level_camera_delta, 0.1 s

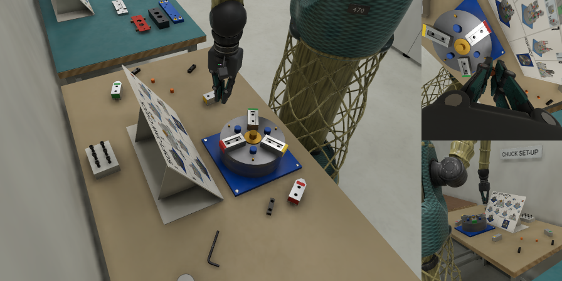R 41 594 687, -1 100 0, -92 -1 40, 9. Base. Camera 832, 1 76 65, 100 -1 0

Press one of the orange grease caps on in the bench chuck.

R523556507500512499491 B500500500
